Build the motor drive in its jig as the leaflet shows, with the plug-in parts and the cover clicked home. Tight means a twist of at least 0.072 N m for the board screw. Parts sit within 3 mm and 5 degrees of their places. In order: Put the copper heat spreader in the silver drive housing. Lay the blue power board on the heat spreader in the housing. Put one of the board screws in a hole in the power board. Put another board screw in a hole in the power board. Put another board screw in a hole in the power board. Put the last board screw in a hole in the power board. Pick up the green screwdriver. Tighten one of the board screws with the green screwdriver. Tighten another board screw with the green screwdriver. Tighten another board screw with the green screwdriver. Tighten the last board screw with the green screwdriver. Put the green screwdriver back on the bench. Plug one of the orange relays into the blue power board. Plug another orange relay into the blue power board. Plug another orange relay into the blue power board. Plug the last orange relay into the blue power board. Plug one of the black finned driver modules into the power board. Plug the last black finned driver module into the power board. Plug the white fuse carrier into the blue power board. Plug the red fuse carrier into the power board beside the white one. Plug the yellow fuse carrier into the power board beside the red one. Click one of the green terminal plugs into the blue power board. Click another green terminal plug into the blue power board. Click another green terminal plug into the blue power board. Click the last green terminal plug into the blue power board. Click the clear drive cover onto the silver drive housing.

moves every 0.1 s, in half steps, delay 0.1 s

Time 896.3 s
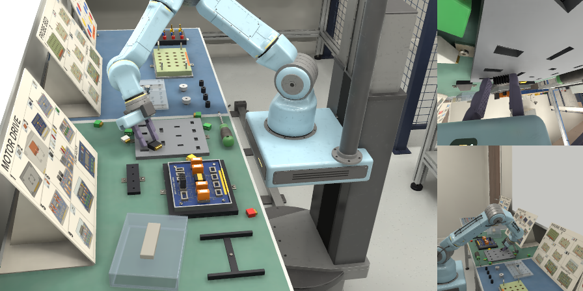C533 R464709576543582462567500574033e486621646

hold
R500500500500500500467
hold
hold
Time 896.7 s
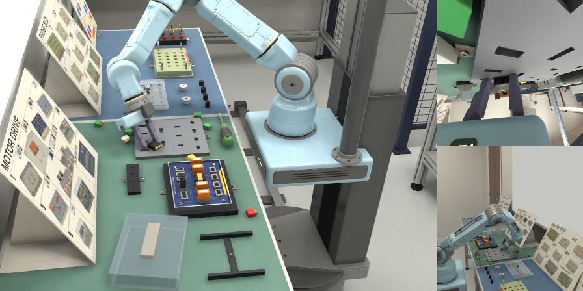C533 R464709576543582462567500574030e486621646

hold
hold
hold
R500492500
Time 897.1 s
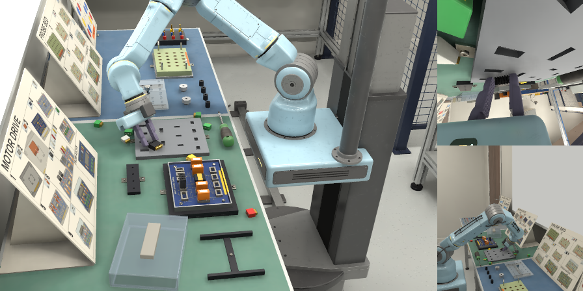C533 R464709576543582462567500574027e486621646

R500482500
R500460500
R501438497501498502500
R506424489508494508500
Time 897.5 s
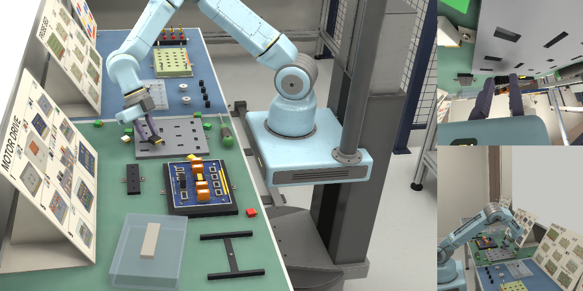C533 R464703576542582462567500575027e488619646

R512422476513488516500
R521444452523478529500
R531466433532470545500
R534488421534466555500
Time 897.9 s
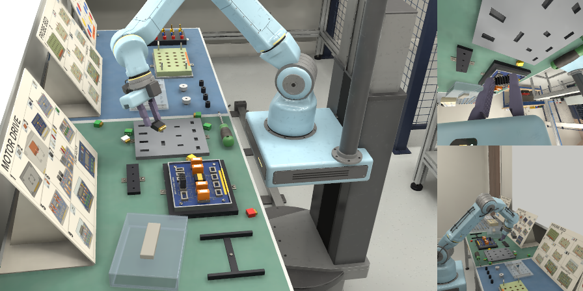C533 R467689568531593478557500582027e497606637

R533496417531464559500e555460397
R531500418524464559500e549472408
R529500423520466559500e553478413
R528498426517468556500
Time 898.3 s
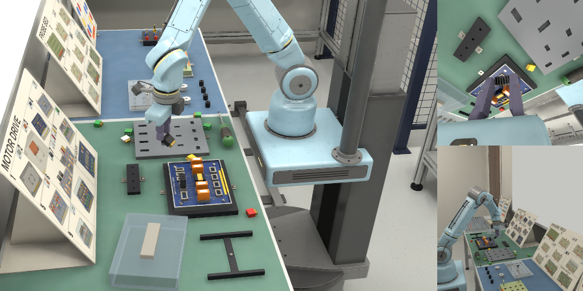C533 R474687551490599503533500594027e509597614

R526498422513468557500
R529496419510466561500
R529494419506466560500
R529496414501466560500
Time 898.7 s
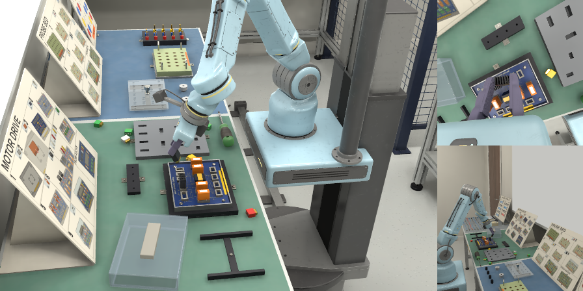C533 R479686534448585505509500600027e521594597

R528504421499470555500
R526516433498474546500
R517530456496482532500
R508546477498490516500
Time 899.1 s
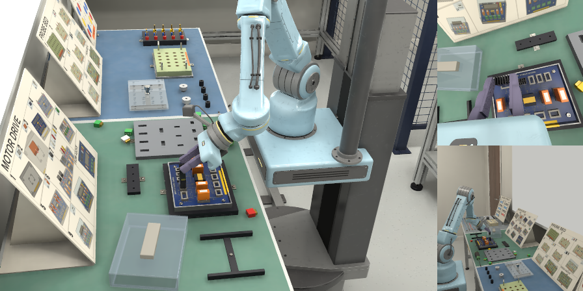C533 R485688518421560490488501599027e529597581

R501542493500496504500
R502528499
R501514502
hold
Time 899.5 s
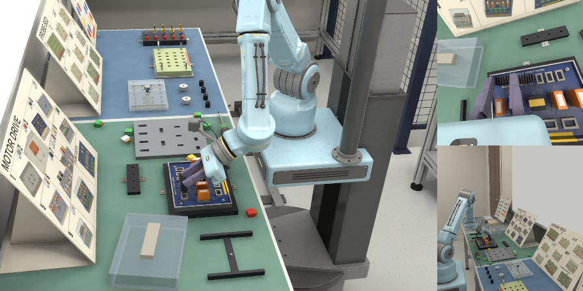C533 R486695516419557488485501599027e528602574

hold
hold
hold
R500504500
R502508499
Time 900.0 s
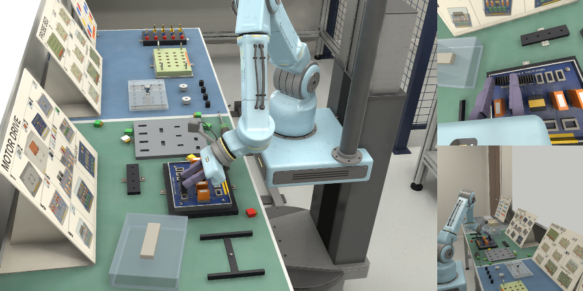C533 R486695516419557488485501599027e528603573

R502508499
R500508500
R498510501
R500512500
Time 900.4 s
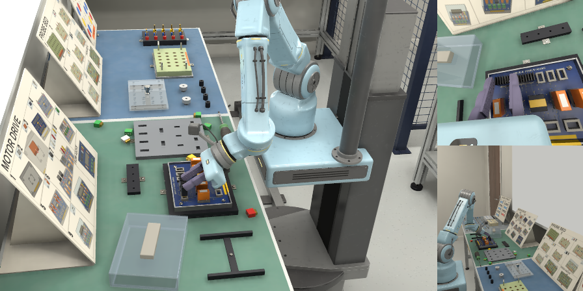C533 R486697516419557488485501599027e528604572

R500516500
R498518501
R497520499
hold
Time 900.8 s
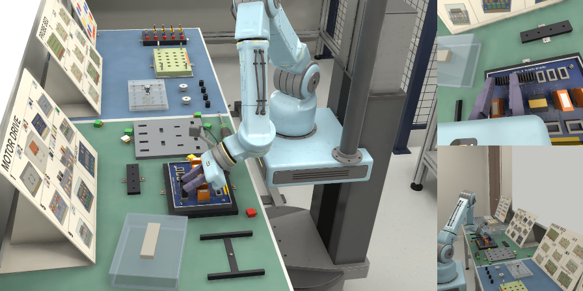C533 R486699516418556487485501599027e527605571

R499512498502500499500
hold
hold
R497508499
R497504499
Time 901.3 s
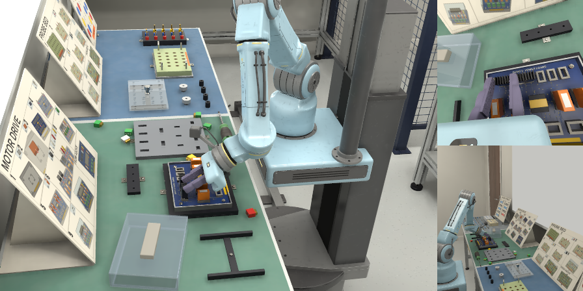C533 R486699516418556488486501599027e527605570

R498500501
R498498501
hold
hold
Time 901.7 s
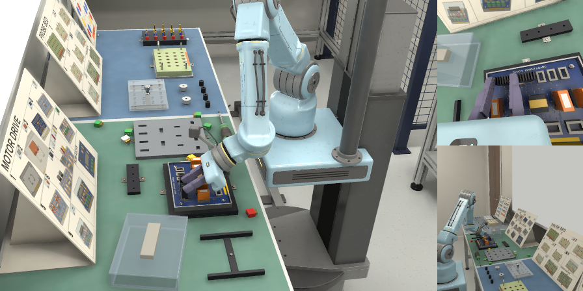C533 R486699516419557488485500599027e527605571

R500498500500500500510
R500498500500500500505
hold
hold
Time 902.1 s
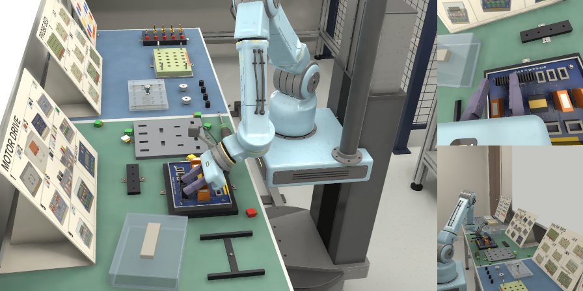C533 R486699516419557488485500599032e527604571

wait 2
R500494500
R500486500
R497474503500504500500
R493470509499510498500
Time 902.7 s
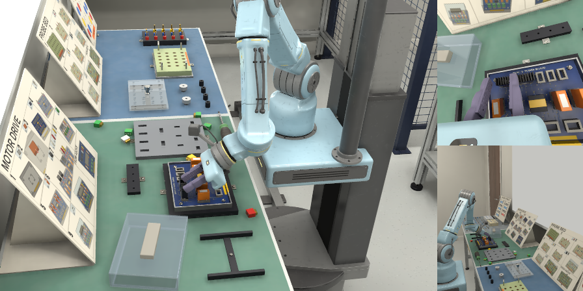C533 R486697516419557488485500599032e528604572

R482480525500526496500
R471496540500544494500
R459506554499560492500
R455508564498570490500
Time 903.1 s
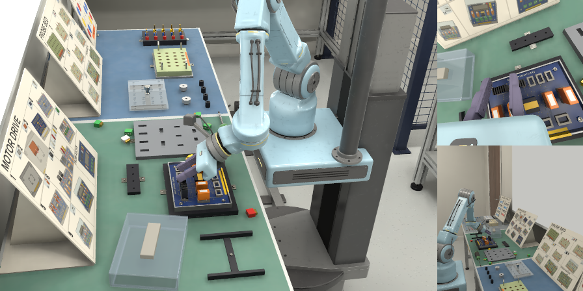C533 R482693521420559504505501600032e528602574

R454510567497574488500e459526495
R457510568495576489503e452528500
R458512565494576490500
R460512564492576492500
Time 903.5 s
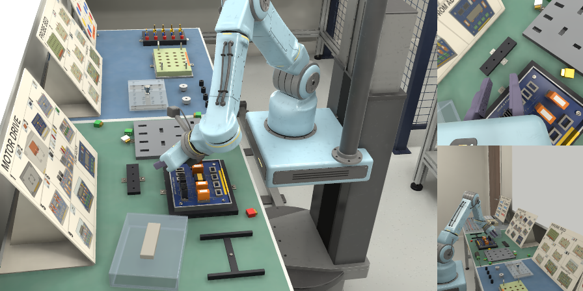C533 R472695536438566542557501582033e520607573

R457510563492578492500
R457510563491578493500
R458510561490576496500
R459510558488574498500
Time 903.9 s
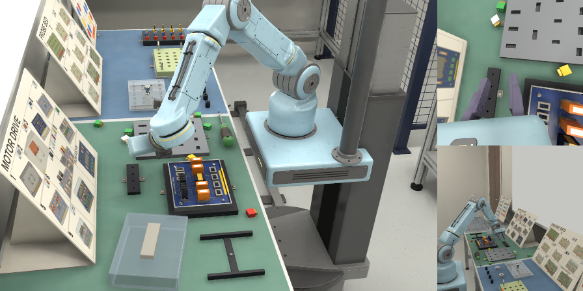C533 R463697550474573564593501537035e509614576

R456512557488576498500e440530538
R456510557489576500500e440530544
R456510555490576502500
R459510552489574505500
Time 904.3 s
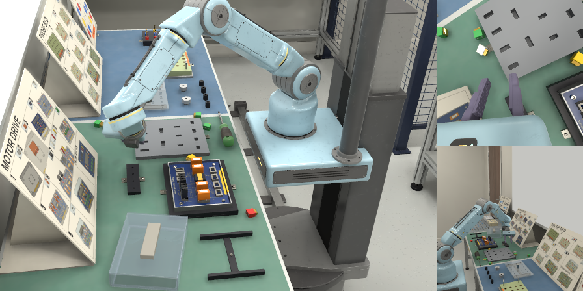C533 R454700563512579561598501480035e497620583

R458510550490572506500
R462510544492564506494
R470510532495548504500
R481510521497530503500
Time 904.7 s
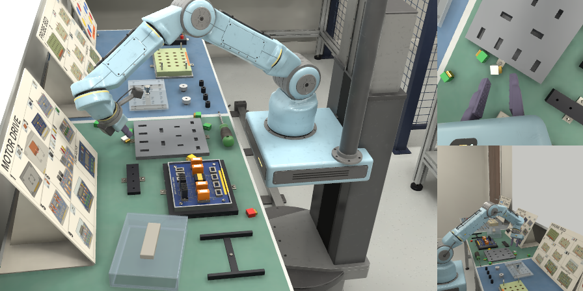C533 R445702574536584541574501432035e488625594

R491512510498514501500
R497514503498504501500
R500510500
R502502499500500500500
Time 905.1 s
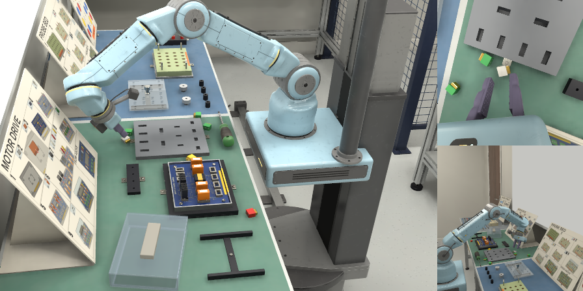C533 R443704576541585534563501422029e485627597

R500500500
hold
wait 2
R503504501
R503510503
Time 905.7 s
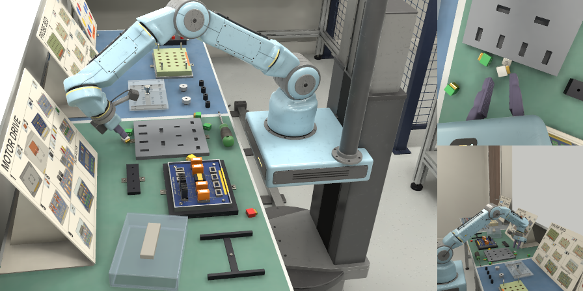C533 R443705577541585534563501422029e485627597

R507520506
R509528507
R509524507
R507518506500498500500
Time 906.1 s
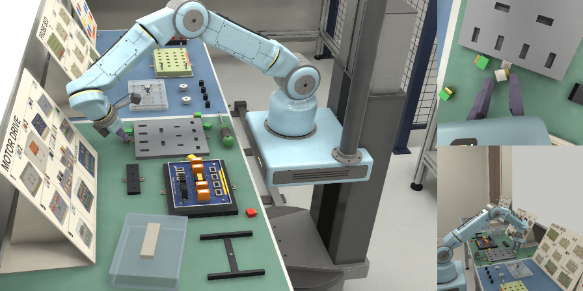C533 R444708577541585534563501422029e485627598

hold
R498504501
R498500501
hold
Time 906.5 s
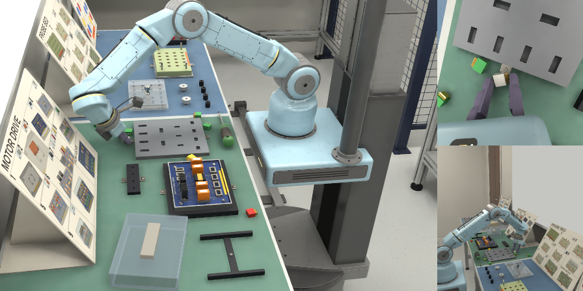C533 R445711578541585534564501423029e484627598

R500500500500500500471
R500500500
hold
hold
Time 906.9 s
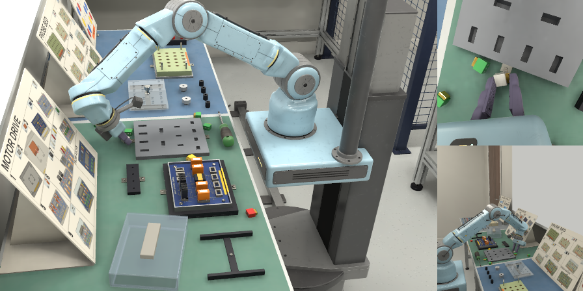C533 R445711579541585534564501423024e484628598

hold
hold
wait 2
R500492500
R502484499500502500500
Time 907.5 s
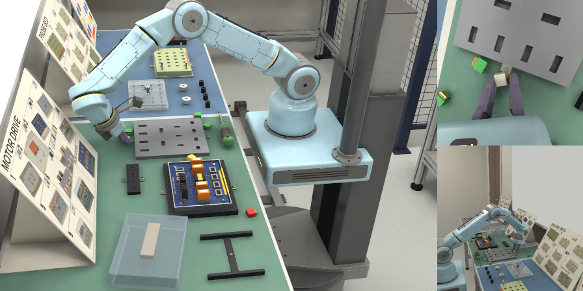C533 R445711579540585534564501423023e484627598

R507474497499506503500
R514470492499510503500
R534476482496526506500
R555490471496542510500
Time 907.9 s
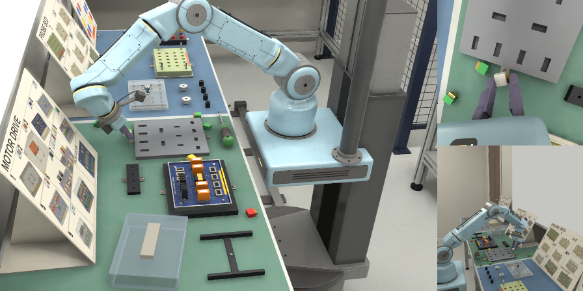C533 R447706577541586531558501419023e487624599

R568494465495552515500
R569496463495554515500
R555496471496544512500
R537500478497530508500
